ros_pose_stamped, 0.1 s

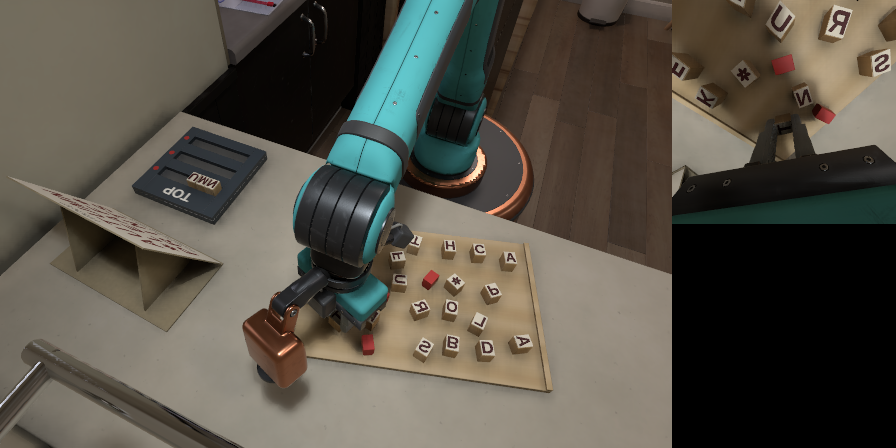R 780 -216 813, 0 0 -100, 59 80 0, 21. Camera 1045 -190 1363, -61 -8 -79, -15 99 2
pose: {position: {x: 0.7797, y: -0.2162, z: 0.8127}, orientation: {x: -0.313, y: -0.950, z: 0.000, w: 0.001}}
gripper: {position: 0.0210}

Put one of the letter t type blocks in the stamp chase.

pose: {position: {x: 0.7794, y: -0.2162, z: 0.8162}, orientation: {x: -0.313, y: -0.950, z: 0.000, w: 0.000}}
gripper: {position: 0.0000}
